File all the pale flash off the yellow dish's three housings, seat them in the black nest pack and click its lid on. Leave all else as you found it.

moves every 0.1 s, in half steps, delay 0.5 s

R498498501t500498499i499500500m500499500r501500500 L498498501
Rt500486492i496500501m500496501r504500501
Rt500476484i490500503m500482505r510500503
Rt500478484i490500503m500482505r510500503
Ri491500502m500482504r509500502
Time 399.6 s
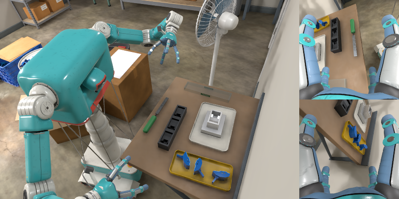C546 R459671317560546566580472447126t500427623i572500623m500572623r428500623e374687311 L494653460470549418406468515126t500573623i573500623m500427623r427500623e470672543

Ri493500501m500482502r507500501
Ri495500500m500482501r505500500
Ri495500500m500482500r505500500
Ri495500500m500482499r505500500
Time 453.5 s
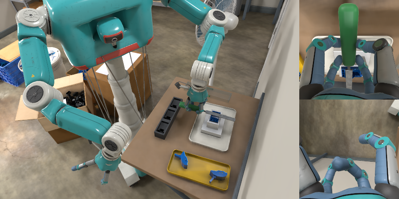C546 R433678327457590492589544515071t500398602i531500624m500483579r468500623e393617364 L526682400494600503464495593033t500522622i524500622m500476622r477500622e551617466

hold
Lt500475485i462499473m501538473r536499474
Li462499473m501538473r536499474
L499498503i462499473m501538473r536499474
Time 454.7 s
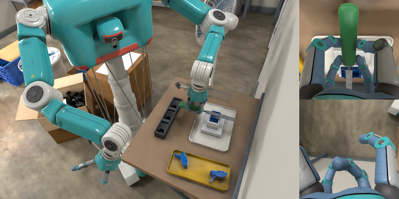C546 R434678327457590492589544515071t500398602i531500624m500483579r468500623e393617364 L527683401494600502464496593033t500522622i524500622m500476622r477500622e552618468

Li462499473m501538473r536499474
L498502501i462499473m501538473r536499474
L498502501i462499473m501538473r536499474
L499502503i462499473m502538473r536499474
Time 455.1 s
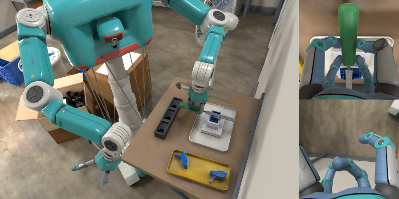C546 R433678326457590492589544515071t500398602i531500624m500483579r468500623e393617364 L527684401493600502464495593033t500522622i524500622m500476622r477500622e552618468

L501500502i462499473m502538473r536499474
L500500500i462499473m502538473r536499474
L498502501i462499473m502538473r536499474
Li462499473m502538473r536499474
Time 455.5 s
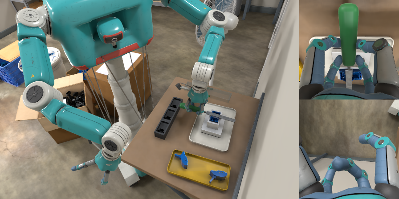C546 R433678327457590492589544515071t500398602i531500624m500483579r468500623e393617364 L527685401493600502464495593033t500522622i524500622m500476622r477500622e551619467

L499502503t500475486i462499473m502537474r536499474
L499496503i462499473m502537474r536499474
Li462499473m502537474r536499474
Li462499473m502537473r536499474
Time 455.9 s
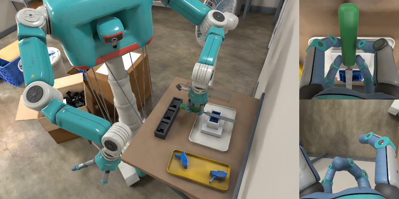C546 R433678327457590492589544515071t500398602i531500624m500483579r468500623e393617364 L527686401493600502464495593033t500522622i524500622m500476622r477500622e551619467

Li462499473m502538473r536499474
Li462499473m502537473r536499474
Li462499473m502537473r536499474
Li462499473m502537473r536498474
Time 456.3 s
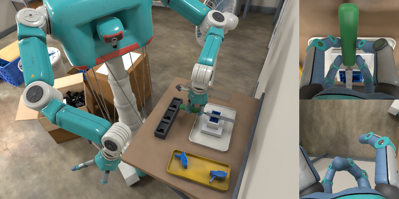C546 R433678327457590492589544515071t500398602i531500624m500483579r468500623e393617364 L527686401494600502464496593033t500522622i524500622m500476622r477500622e551619468

L498498501i462498473m502537473r536498474
L498500501i462498473m502537473r536498474
L498502501i462498473m502537474r536498474
L498502501i462498473m502537474r536498474
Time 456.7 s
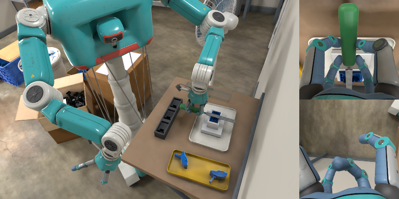C546 R433678327457590492589544515071t500398602i531500624m500483579r468500623e393617364 L527686401493600502464495593033t500522622i524500622m500476622r477500622e551619468

L499496503i462498473m502537474r536498475
Li462498473m502537474r536498475
Li462498473m502537473r536498474
Li462498473m502537474r536498474
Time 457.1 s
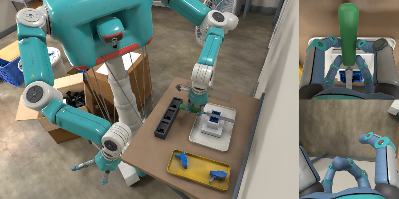C546 R433678327457590492589544515071t500398602i531500624m500483579r468500623e393617364 L527686401494600502464496593033t500522622i524500622m500476622r477500622e551619467

Li462498473m502537474r536498474
Li462498473m502537474r536498474
Li462498473m502537474r536498474
L493496509501500504500i462498473m502537474r536498475
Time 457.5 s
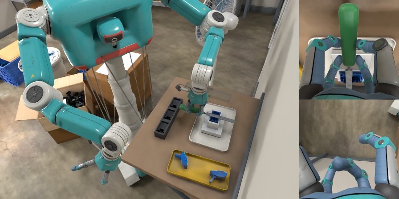C546 R433678326457590492589544515071t500398602i531500624m500483579r468500623e393617364 L527686401494600502464496593033t500522622i524500622m500476622r477500622e551619467

L487494516505502507500i462498473m502537474r536498475
L484496521i462498473m502537474r536498475
L486498520501500504500i462498473m502537474r536498475
L507500512i462498473m502537474r536498475
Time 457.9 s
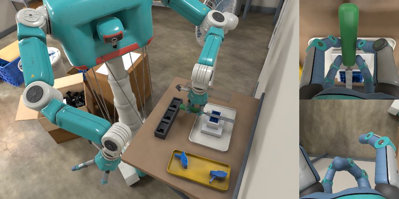C546 R433678327457590492589544515071t500398602i531500624m500483579r468500623e393617364 L527686401494600502464495593033t500522622i524500622m500476622r477500622e551619467

L530502502i462498473m502537474r536498475
L544506497i462498473m502537474r536498475
L541508496500500500500i462498473m502537474r536498475
L515506507i462498473m502537474r536498475
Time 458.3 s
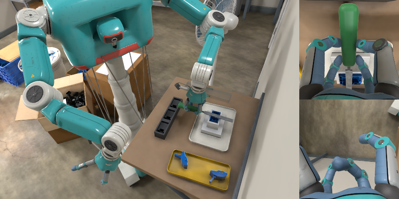C546 R433678327457590492589544515071t500398602i531500624m500483579r468500623e393617364 L525686403491600504465493594033t500522622i524500622m500476622r477500622e552619468

L484502521i462498473m502537474r536498475
L465496526501500504500i462498473m502537474r536498475
L464494524i462498473m502537474r536498475
L488496509i462498473m502537474r536498475
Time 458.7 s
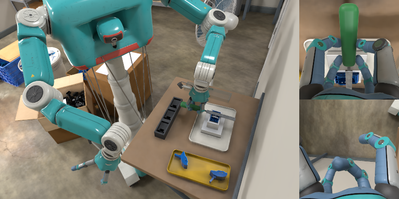C546 R433678327457590492589544515071t500398602i531500624m500483579r468500623e393617364 L529686404491599504465493593033t500522622i524500622m500476622r477500622e553619470

L520500491500500500500i462498473m502537474r536498475
L535500481i462498473m502537474r536498475
L535500481i462498473m502537474r536498475
L508498493i462498473m502537474r536498475
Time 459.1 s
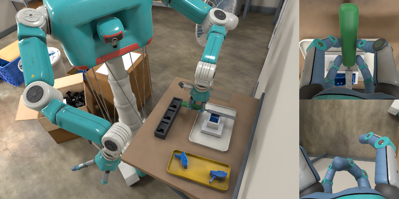C546 R433678327457590492589544515071t500398602i531500624m500483579r468500623e393617364 L527687408490599504465493593033t500522622i524500622m500476622r477500622e554620473

L477496508501500502500i462498473m502537474r536498475
L459496517i462498473m502537474r536498475
L459494515i462498473m502537474r536498475
L486496503i462498473m502537474r536498475
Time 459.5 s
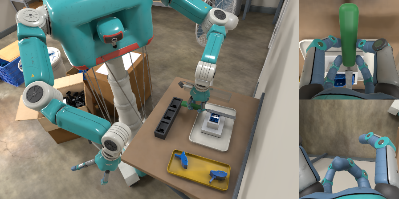C546 R433678327457590492589544515071t500398602i531500624m500483579r468500623e393617364 L530688406491599504465493593033t500522622i524500622m500476622r477500622e554619472

L517498489i462498473m502537474r536498475
L535500481i462498473m502537474r536498475
L535500481i462498473m502537474r536498475
L508498493i462498473m502537474r536498475
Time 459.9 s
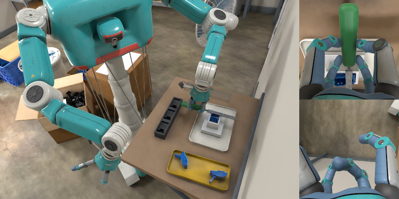C546 R433678327457590492589544515071t500398602i531500624m500483579r468500623e393617364 L527687407490599504464493593033t500522622i524500622m500476622r477500622e553619472

L477494506i462498473m502537474r536498475
L459494515i462498473m502537474r536498475
L459494517i462498473m502537474r536498475e496512506
L485496506i462498473m502537474r536498475
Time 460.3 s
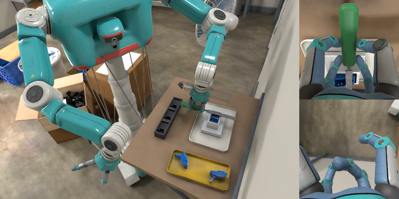C546 R433678327457590492589544515071t500398602i531500624m500483579r468500623e393617364 L530687405490599504464493593033t500522622i524500622m500476622r477500622e553619471

L516498490i462498473m502537474r536498475
L535498479i462498473m502537474r536498475
L535498479500502500500i462498473m502537474r536498475
L508496493i462498473m502537474r536498475
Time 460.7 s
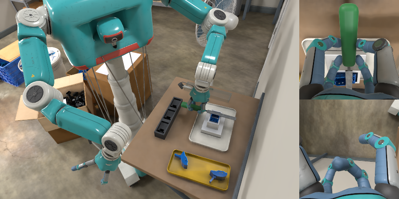C546 R433678327457590492589544515071t500398602i531500624m500483579r468500623e393617364 L528687405491599504464493593033t500522622i524500622m500476622r477500622e553619471

L477496508501502502500i462498473m502537474r536498475
L459494515i462498473m502537474r536498475
L459494517i462498472m502537474r536498475
L487498505i462498473m502537474r536498475
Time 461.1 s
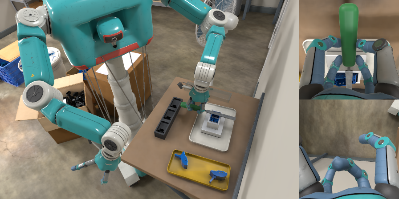C546 R433678327457590492589544515071t500398602i531500624m500483579r468500623e393616364 L531687404491599504464493593033t500522622i524500622m500476622r477500622e552619470

L520500491i462498473m502537474r536498475
L536500482i462498472m502537474r536498475
L536500482i462498472m503537474r536498475
L508498493i462498472m503537474r536498475
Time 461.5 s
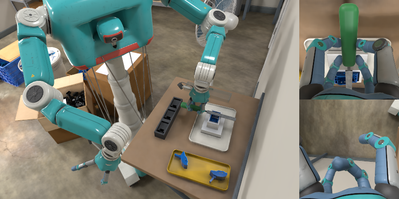C546 R433678327457590492589544515071t500398602i531500624m500483579r468500623e393616364 L526686405491600504465493593033t500522622i524500622m500476622r477500622e552619470

L477496508i462498472m503537474r536498475
L459496517i462498473m503537474r536498475
L459496517501500504500i462498473m503537474r536498475
L472496510i462498472m503537474r536498475
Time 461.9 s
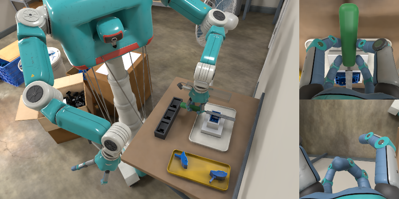C546 R433678327457590492589544515071t500398602i531500624m500483579r468500623e393616364 L530686402491599504465493593033t500522622i524500622m500476622r477500622e552618468

Li462498472m503537474r536498475
Li462498472m503537474r536498475
Li462498472m503537474r536498475
L499498503500500500500i462498472m503537474r536498475
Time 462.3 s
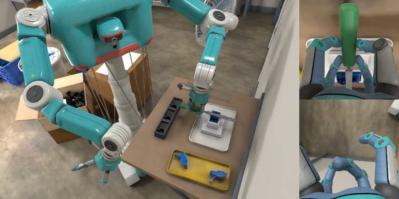C546 R433678327457590492589544515071t500398602i531500624m500483579r468500623e393616364 L526686404491599504465493593033t500522622i524500622m500476622r477500622e552619469

L500506506498500494500i462498472m503537474r536498475
L504514511495500487500i462498472m503537474r536498475
L507518514492500484500i462498472m503537474r536498475
L506520517492500484500i462498472m503537474r536498475
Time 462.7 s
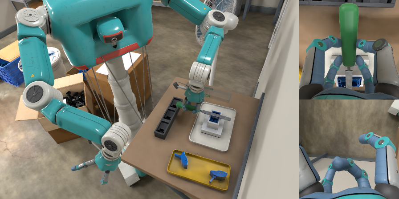C546 R433678327457590492589544515071t500398602i531500624m500483579r468500623e393616364 L523686404490599504465493593033t500522622i524500622m500476622r477500622e552619469

L491514522i462498472m503537474r536498475
L474508527i462498471m503537474r536498475
L463506526i462498472m503537474r536498475e496518512
L464502524i462498472m503537474r536498475
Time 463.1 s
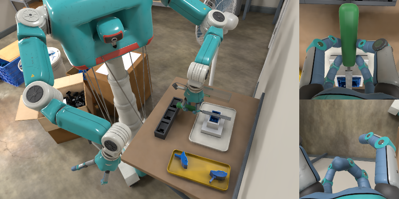C546 R433678326457590492589544515071t500398602i531500624m500483579r468500623e393616364 L524688405497600501465498594033t500522622i524500622m500476622r477500622e552620470

L491498510i462498472m503537474r536498475
L521496492i462498472m503537474r536498475
L537494480500500500500i462498472m503537474r536498475
L535494481i462498472m503537474r536498475
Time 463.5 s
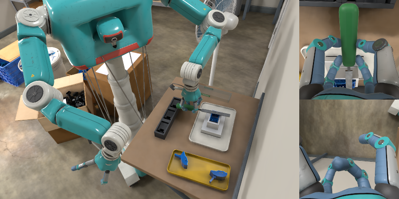C546 R433678327457590492589544515071t500398602i531500624m500483579r468500623e393616364 L522691409503600498465503593033t500522622i524500622m500476622r477500622e553621472

L508496493i462498472m503537474r536498475
L477498508t500475486i462498472m503537474r536498475
L459500515501500502500i462498472m503537474r536498475
L459500515i462498472m503537474r536498475
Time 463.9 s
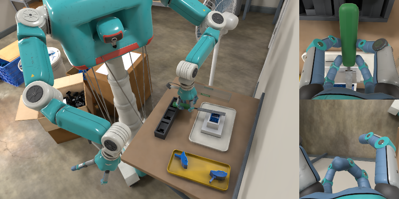C546 R433678327457590492589544515071t500398602i531500624m500483579r468500623e393616364 L521691410503600499465502594033t500522622i524500622m500476622r477500622e553622473

L486498503i462498472m503537474r536498475
L517496489i462498472m503537474r536498475
L537494480i462498472m503537474r536498475
L535494481500502500500i462498472m503537474r536498475
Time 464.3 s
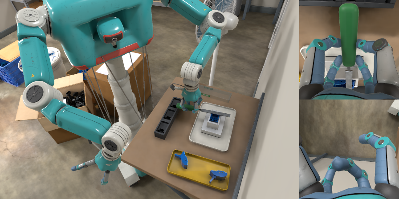C546 R433678327457590492589544515071t500398602i531500624m500483579r468500623e393616364 L521691410503600499464503593033t500522622i524500622m500476622r477500622e552622472

L508494493i462498472m503537474r536498475
L477496506i462498472m503537474r536498475
L459500515i462498472m503537474r536498475
L459500517501500502500i462498472m503537474r536498475
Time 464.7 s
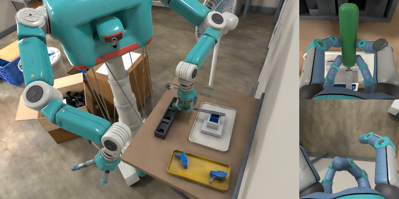C546 R433678327457590492589544515071t500398602i531500624m500483579r468500623e393616364 L521691409503600499464502593033t500522622i524500622m500476622r477500622e552622472

L487496505i462498472m503537474r536498475
L517494489i462498472m503537474r536498475
L535492481i462498472m503537474r536498475
L536494482500502500500i462498472m503537474r536498475e502496499
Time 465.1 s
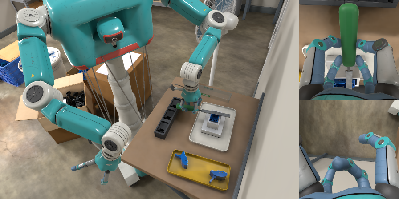C546 R433678327457590492589544515071t500398602i531500624m500483579r468500623e393616364 L521690408504600498464503593033t500522622i524500622m500476622r477500622e552622471

L510496492i462498472m503537474r536498475
L477500508i462498472m503537474r536498475
L459500517501500502500i462498472m503537474r536498475
L460500519501500504500i462498472m503537474r536498475
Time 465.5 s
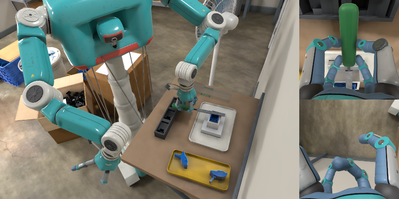C546 R433678327457590492589544515071t500398602i531500624m500483579r468500623e393616364 L519690409503600498464503593033t500522622i524500622m500476622r477500622e551622471

L487498505i462498472m503537474r536498475
L517496489500500500500i462498472m503537474r536498475
L535496481499500498500i462498472m503537474r536498475
L535496481i462498472m503537474r536498475
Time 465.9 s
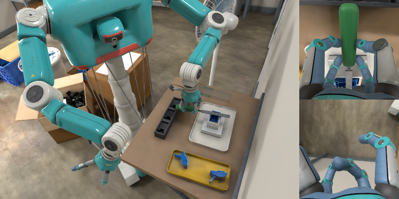C546 R433678326457590492589544515071t500398602i531500624m500483579r468500623e393616364 L520690407503600498465503593033t500522622i524500622m500476622r477500622e551622471

L507496491i462498472m503537474r536498475
L475498503i462498472m503537474r536498475
L454500508i462498472m503537474r536498475
L454500508501500502500i462498472m503537474r536498475
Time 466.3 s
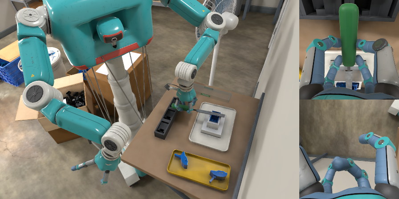C546 R433678327457590492589544515071t500398602i531500624m500483579r468500623e393616364 L520690407503600498464503593033t500522622i524500622m500476622r477500622e551622470

L470500507i462498472m503537474r536498475
Li462498472m503537474r536498475
L496498501i462498472m503537474r536498475
Li462498471m503537474r536498475
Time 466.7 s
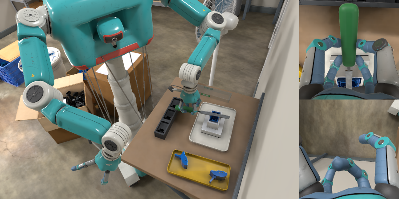C546 R433678327457590492589544515071t500398602i531500624m500483579r468500623e393616364 L519690405504600498464503593033t500522622i524500622m500476622r477500622e550622468

L500496500i462498472m503537474r536498475
L513496489i462498472m503537474r536498475
L525496476i462498472m503537474r536498475
L531496469500500500500i462498472m503537474r536498475
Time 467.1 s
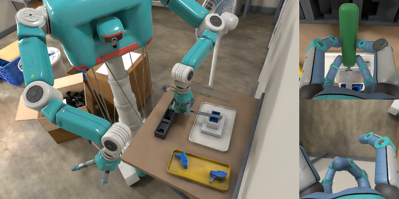C546 R433678327457590492589544515071t500398602i531500624m500483579r468500623e393616364 L514690406503600498464503593033t500522622i524500622m500476622r477500622e549623468

L530496472i462498472m503537474r536498475
L505498483i462498471m503537474r536498475
L472502500t501476486i462498471m503537474r536498475e486514492
L453506506i462498471m503537474r536498475
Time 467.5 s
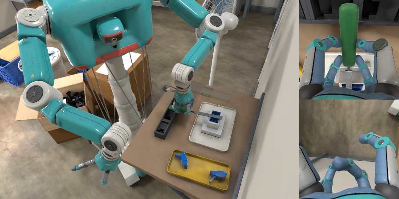C546 R433678327457590492589544515071t500398602i531500624m500483579r468500623e393616364 L515690405503600498465503593033t500522622i524500622m500476622r477500622e549622467

L458506507501500502500i462498472m503537474r536498475
L487500498i462498472m503537474r536498475
L520496491500500500500i462498472m503537474r536498475
L538494486i462498472m503537475r536498475
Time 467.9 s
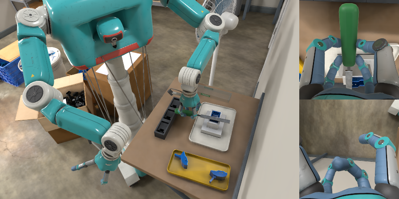C546 R433678327457590492589544515071t500398602i531500624m500483579r468500623e393617364 L519690399504600498464503593033t500522622i524500622m500476622r477500622e547622464

L538494486i462498472m503537475r536498475
L511496500500500500500i462498471m503537474r536498475
L480500514i462498471m503537474r536498475
L461500523501500502500i462498472m503537474r536498475
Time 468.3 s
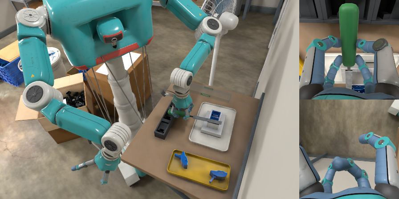C546 R433678327457590492589544515071t500398602i531500624m500483579r468500623e393617364 L514691399503600498465503594033t500522622i524500622m500476622r477500622e545623463

L463498520i462498472m503537474r536498475
L488496509i462498472m503537474r536498475
L519494495500500500500i462498472m503537474r536498475
L539492486i462498472m503537474r536498475
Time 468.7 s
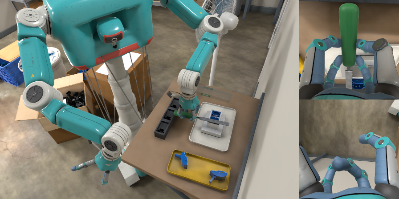C546 R433678326457590492589544515071t500398602i531500624m500483579r468500623e393617364 L519691398504600498465503593033t500522622i524500622m500476622r477500622e546622463

L538492486499500498500i462498472m503537474r536498475
L512494498t501476487i462498472m503537474r536498475
L480496514501500502500i462498472m503537474r536498475
L461498523i462498472m503537474r536498475
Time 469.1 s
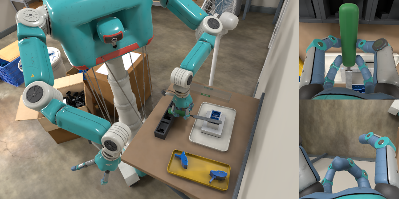C546 R433678327457590492589544515071t500398602i531500624m500483579r468500623e393617364 L514691400503600499465502594033t500522622i524500622m500476622r477500622e546622463

L463498522i462498472m503537474r536498475e494516507
L490498508i462498472m503537474r536498475
L521494492i462498472m503537474r535498475
L538494486i462498472m503537474r535498475
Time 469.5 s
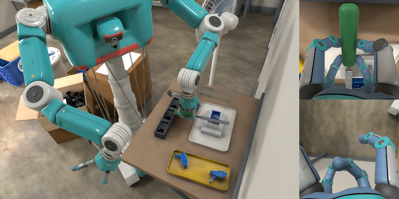C546 R433678326457590492589544515071t500398602i531500624m500483579r468500623e393617364 L519690399504600498465503594033t500522622i524500622m500476622r477500622e547621463

L538494486i462498472m503537474r535498475
L524492489502500506500i462498471m503537474r535498475
L505488492505498513500i462498472m503537475r535498476
L495486491508500516500i462498472m503537475r535498476
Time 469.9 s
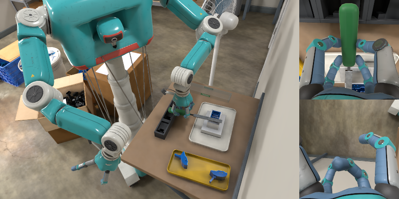C546 R433678327457590492589544515071t500398602i531500624m500483579r468500623e393617364 L514691402503600499465502594033t500522622i524500622m500476622r477500622e546623464

L495484491509500518500i462498472m503537475r535498476
L511488490i462498472m503537474r535498475
L527496488i462498471m503537474r535498475
L538500486i462498471m503537474r535498475
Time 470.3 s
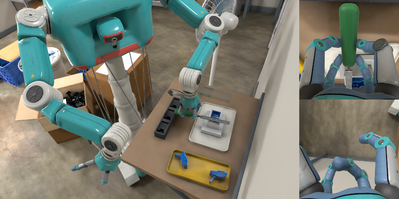C546 R433678327457590492589544515071t500398602i531500624m500483579r468500623e393617364 L521690399501600499465501594033t500522622i524500622m500476622r477500622e547621464

L538500486i462498472m503537475r535498476
L510500498i462498472m503537475r535498476
L478496515i462498472m503537475r535498476
L461494523501500502500i462498472m503537475r535498476
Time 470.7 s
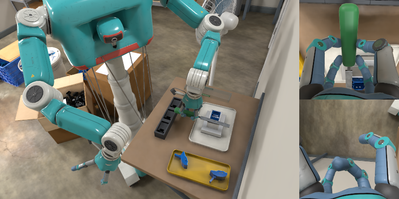C546 R433678327457590492589544515071t500398602i531500624m500483579r468500623e393617364 L521687396491600504465493593033t500522622i524500622m500476622r477500622e547620462

L463494522i462498471m503537474r535498475
L491496510i462498471m503537474r535498475
L521498494i462498472m503537475r535498476
L539498486500500500500i461498471m503537475r535498476
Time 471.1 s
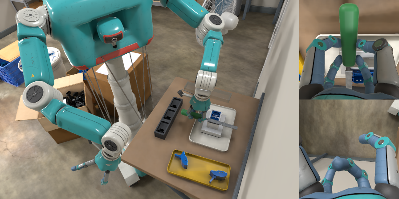C546 R433678326457590492589544515071t500398602i531500624m500483579r468500623e393617364 L527688394491600504465493593033t500522622i524500622m500476622r477500622e547619461

L538498486i462498471m503537474r535498475
L511496500i462498472m503537475r535498476
L480494514i462498472m503537475r535498476
L461492523i462498471m503537474r535498475
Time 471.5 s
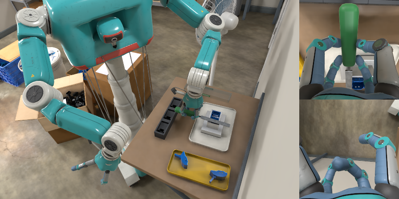C546 R433678327457590492589544515071t500398602i531500624m500483579r468500623e393617364 L522687397491599504465493593033t500522622i524500622m500476622r477500622e547619462

L461492521501500502500i462498471m503537474r535498475
L488496509i462498471m503537474r535498475
L521498494i462498471m503537474r535498475
L539498486500498500500i461498470m503537474r535498475
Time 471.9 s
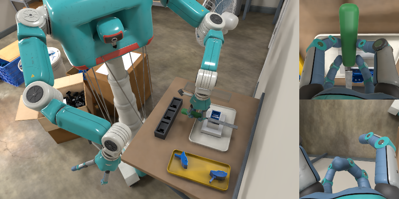C546 R433678326457590492589544515071t500398602i531500624m500483579r468500623e393617364 L527687395491599504465493593033t500522622i524500622m500476622r477500622e548619462

L538500488i462498471m503537474r535498475
L512498504i462498471m503537474r535498475e501504504
L482496521i461498470m503537474r535498475e506512515
L467496531i461498470m503537474r535498475
